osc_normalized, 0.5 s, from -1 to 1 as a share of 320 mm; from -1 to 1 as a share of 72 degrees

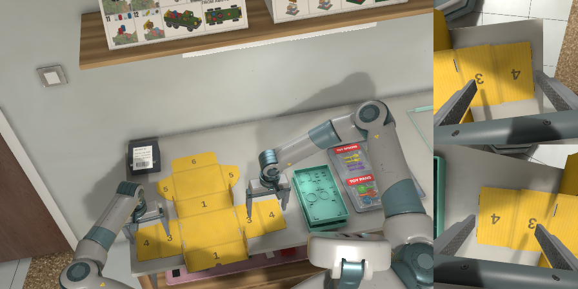R 586 -106 49, 0 5 -100, 20 98 5, 116. L 671 310 50, -2 -5 -100, 20 98 -6, 116. Base. Camera -237 334 1473, 63 -21 -75, -40 -91 -7

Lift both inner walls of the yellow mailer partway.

[-0.002, 0.001, -0.001, 0.000, 0.000, 0.000, -0.82, 0.000, 0.003, -0.001, 0.000, 0.000, 0.000, -0.81, 0.000, 0.000, 0.000]
